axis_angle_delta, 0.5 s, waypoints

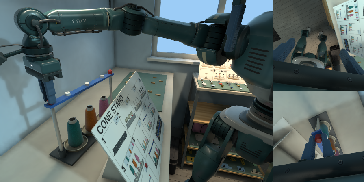R 585 -444 1071, -1 -2 -100, 20 -98 1, 17. L 352 -9 1257, 0 0 -100, 0 -100 0, 110. Base. Camera 674 33 1295, -61 -67 -42, -74 67 3

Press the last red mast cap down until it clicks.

right position: 0.0 0.0 -0.1; rotation: 0.08 -0.99 0.13 0.1; gripper: 3.2
left position: 0.0 0.0 0.0
base: 0.0 0.0 0.0
